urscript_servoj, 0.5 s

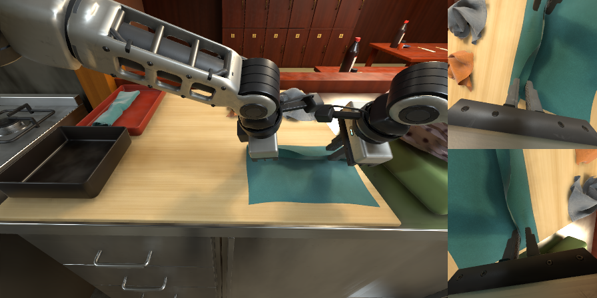R joints 117 64 -115 125 73 -70 -24, 453 -252 32, 48 -1 -88, 88 -3 48, 14. L joints 116 5 -111 99 82 -54 5, 459 -97 40, 46 -27 -85, -88 2 -48, 14. Torso joints 375. Base. Head 0 40. Camera 125 0 316, 77 0 -64, 0 -100 0
servoj([2.0404, 1.1191, -2.0022, 2.1836, 1.2756, -1.2168, -0.4214]) # right
rq_move(223) # right
servoj([2.0271, 0.0839, -1.9398, 1.7299, 1.4311, -0.9363, 0.0927]) # left
rq_move(223) # left
set_torso([0.375])
set_base([0.000, 0.000, 0.0000])
set_head([-0.0005, 0.6965])

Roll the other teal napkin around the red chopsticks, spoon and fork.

servoj([2.0763, 1.1043, -1.9718, 2.1486, 1.4073, -1.2839, -0.4811]) # right
rq_move(186) # right
servoj([2.0372, 0.0846, -1.8877, 1.6886, 1.5685, -1.0038, 0.0006]) # left
rq_move(186) # left
set_base([0.000, 0.000, 0.0001])
